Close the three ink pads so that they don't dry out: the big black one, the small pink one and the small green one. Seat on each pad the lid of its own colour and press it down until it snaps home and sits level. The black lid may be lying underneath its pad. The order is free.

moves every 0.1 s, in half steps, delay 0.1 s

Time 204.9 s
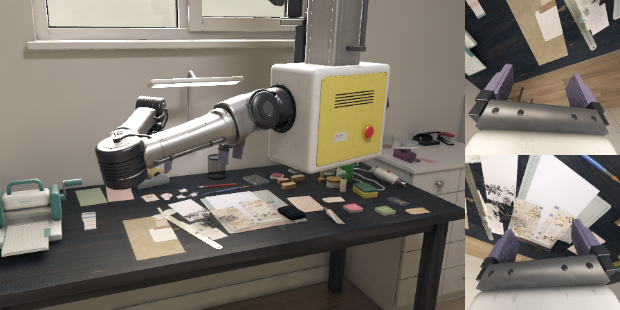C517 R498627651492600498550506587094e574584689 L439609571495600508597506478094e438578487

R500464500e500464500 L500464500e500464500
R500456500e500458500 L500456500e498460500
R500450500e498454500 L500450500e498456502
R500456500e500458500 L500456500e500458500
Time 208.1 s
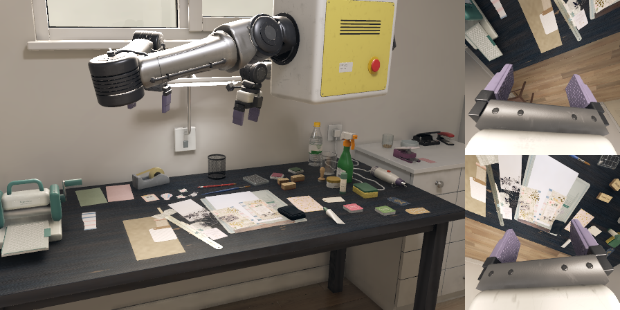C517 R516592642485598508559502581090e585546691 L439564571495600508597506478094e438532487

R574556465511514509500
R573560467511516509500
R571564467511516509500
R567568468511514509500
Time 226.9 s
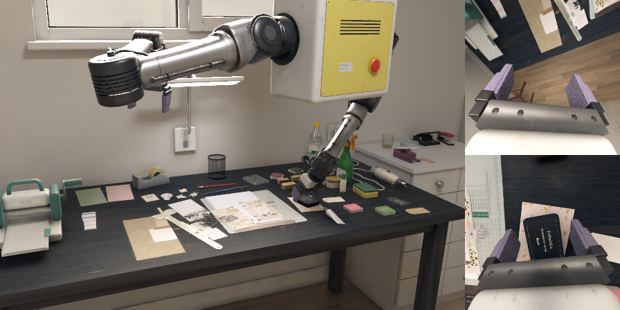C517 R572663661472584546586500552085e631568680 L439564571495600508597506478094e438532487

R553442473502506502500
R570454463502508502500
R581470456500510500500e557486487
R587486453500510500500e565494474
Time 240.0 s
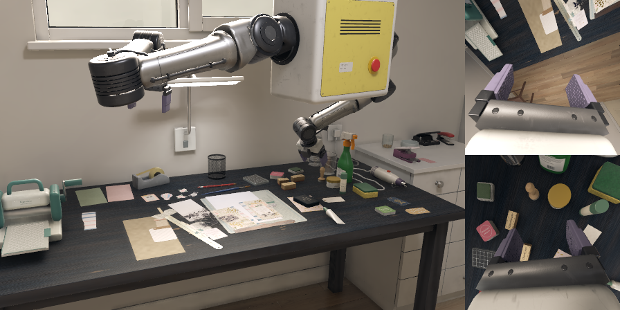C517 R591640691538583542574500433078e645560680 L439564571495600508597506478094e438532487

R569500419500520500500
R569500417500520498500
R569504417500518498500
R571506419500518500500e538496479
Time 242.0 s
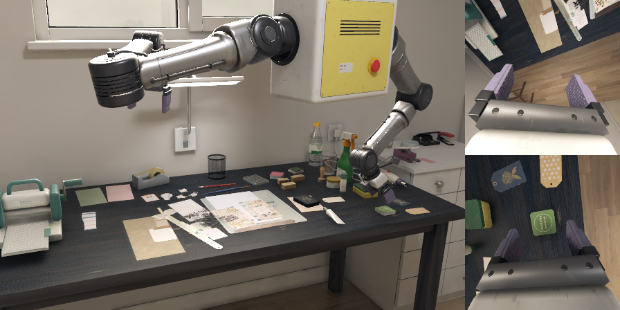C517 R640656635553582520536500407078e667565660 L439564571495600508597506478094e438533487

R527536511e496502500
R525536509
R519532508
R513528505
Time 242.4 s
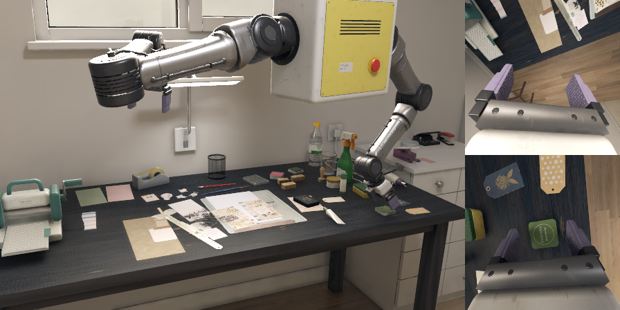C517 R645664637553582520536500407078e667566660 L439564571495600508597506478094e438532487

R508524503
R504518502
R504512500
hold
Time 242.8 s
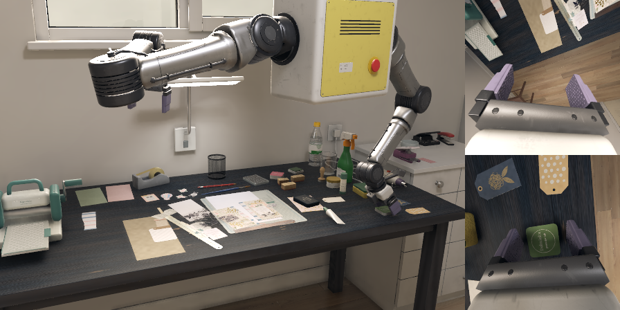C517 R647668637553582520536500407078e666568659 L439564571495600508597506478094e438533487

hold
hold
R500500500500502500460
R500500500500502500460
R500500500500500500460
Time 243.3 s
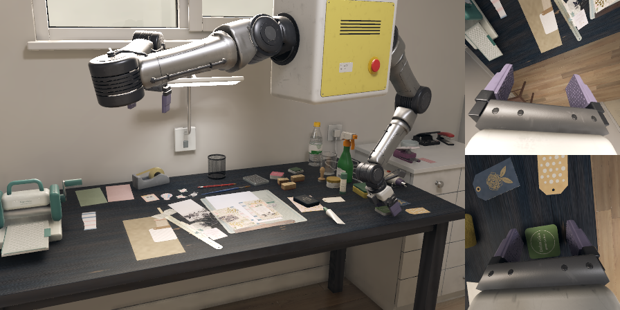C517 R647669637553582520535500406078e666568659 L439564571495600508597506478094e438533487

hold
R500500500500500500460
R500500500500500500460
R500500500500500500490
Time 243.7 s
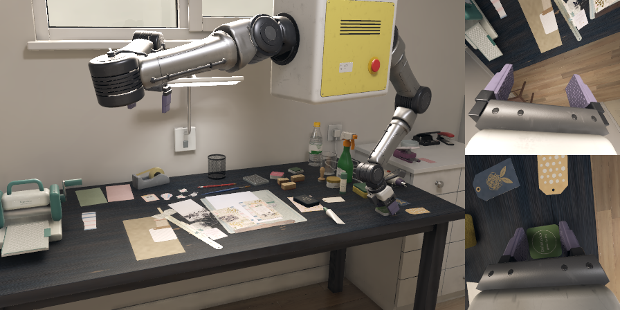C517 R647669637553582520535500406055e666568659 L439564571495600508597506478094e438533487

R500500500500500500490
R500500500500500500490
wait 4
R498484504500498500500
R497464506500494500500
R494440515500484500500
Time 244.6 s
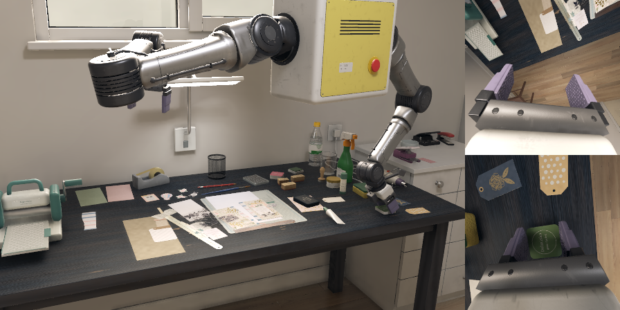C517 R647665638553583521537500407055e667566660 L439564571495600508597506478094e438533487

R489422522500474500500
R482410532502466500500
R477408541502464500500
R469416556500462500500
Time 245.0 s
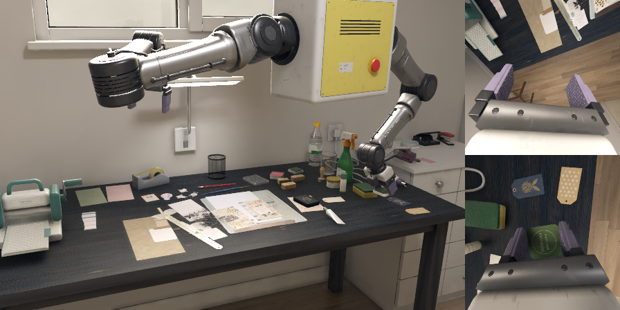C517 R644649643547583531555500416055e671557663 L439564571495600508597506478094e438533487

R460428569500462500500
R452446582502462500500
R446464589502462500500
R445480593500464500500e491474523
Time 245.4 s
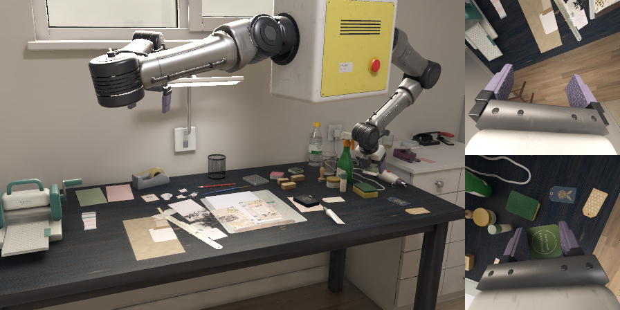C517 R635635659537582543576500435055e674546667 L439564571495600508597506478094e438533487

R443490596500464500500
R443496598500462500500
R443500594500462500500
R443500594500462502500
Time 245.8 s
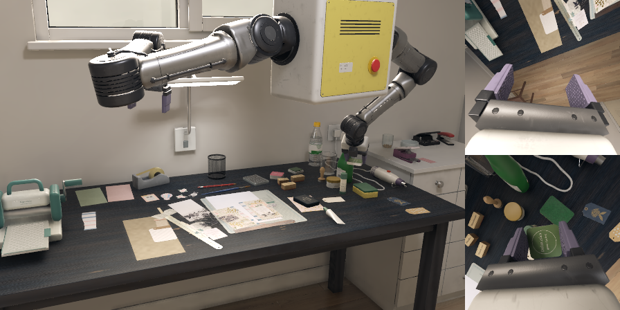C517 R622633680524583551591499459055e672542671 L439564571495600508597506478094e438533487

R443500594500462502500
R443502594500462500500
R443506592500464500500
R443512592500464500500e469504524
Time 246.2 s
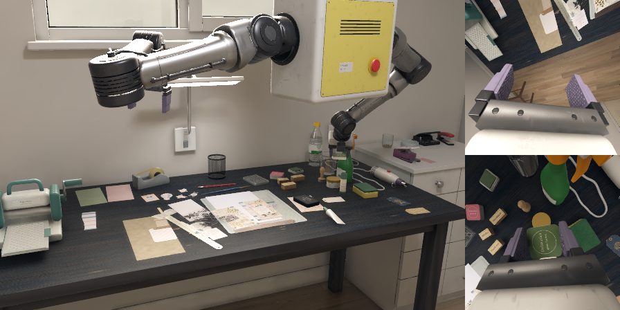C517 R610633700508583556599500486055e668541675 L439564571495600508597506478094e438533487

R442516590500462500500e463506527
R444524587500462502500e459512525
R446530587500462502500
R448538583500464500500
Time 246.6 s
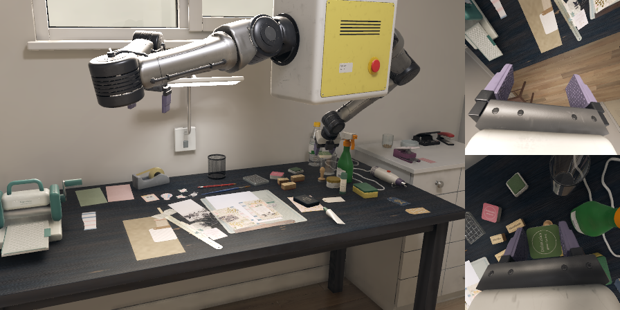C517 R596639723490583555598500518055e658544681 L439564571495600508597506478094e438533487

R449544581502464500500
R453550574500464500500
R456550568500466500500
R465544557500472500500
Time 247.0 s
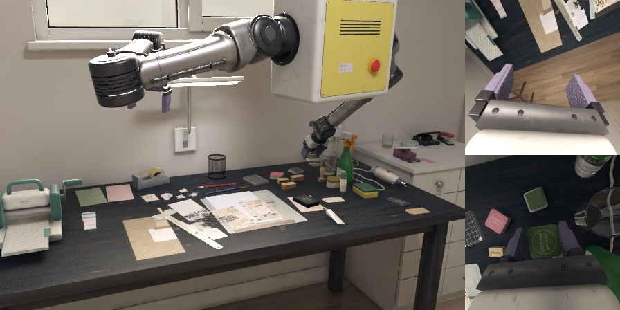C517 R585649740475582551590500544055e643550686 L439564571495600508597507478094e438533487

R471536544500478500500
R481528528500484500500
R488518520500490500500
R495508509
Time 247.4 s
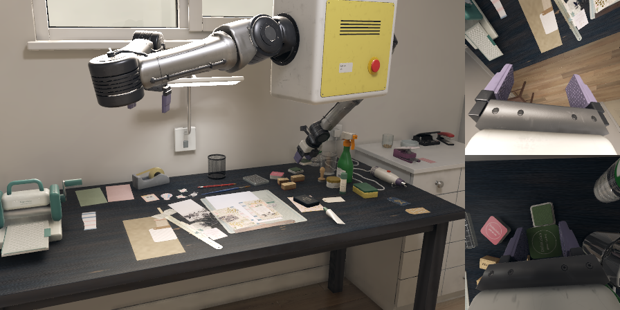C517 R580655747469582547584500555055e633553688 L439564571495600508597507478094e438533487

R498502502
hold
hold
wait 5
R493506511
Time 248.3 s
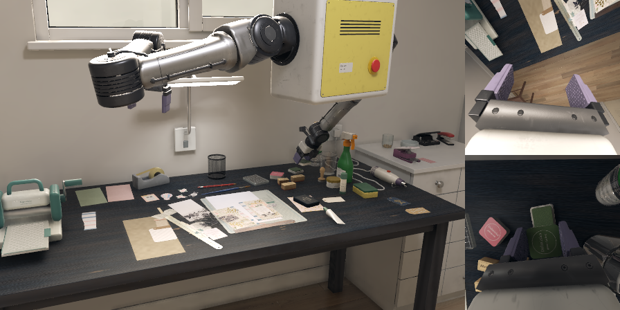C517 R580655747468582547583500555055e630554689 L439564571495600508597506478094e438533487

R486514520
R479518527
R479520529
R481520528
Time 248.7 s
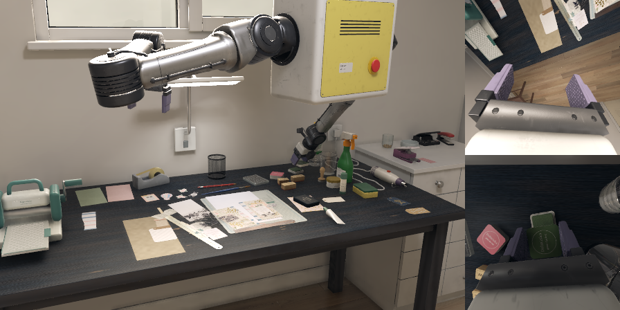C517 R577659752468582547583500556055e623556689 L439564571495600508597506478094e438533487

R483520526
R488522518
R491522509
R497522504
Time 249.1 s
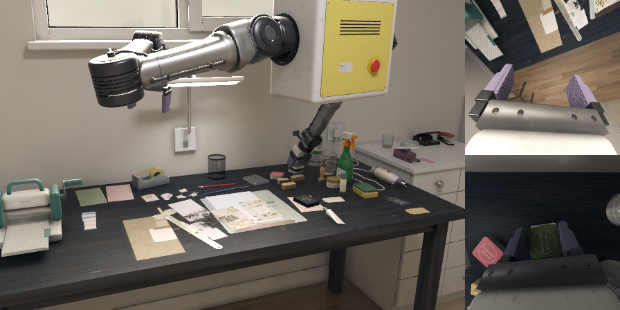C517 R574663757468582547583500555055e608560688 L439564571495600508597507478094e438533487

R498518502
R500514500
R500510500
hold
